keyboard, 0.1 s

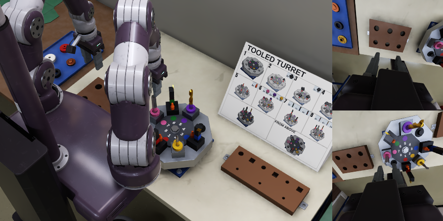R -89 1118 1006, 0 100 -1, 77 0 -64, 27. L -297 1105 1130, 0 100 0, 77 -1 -64, 45. Base. Camera 1362, -3 77 63, 100 4 0

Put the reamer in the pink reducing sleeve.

R> d9 r7 s11
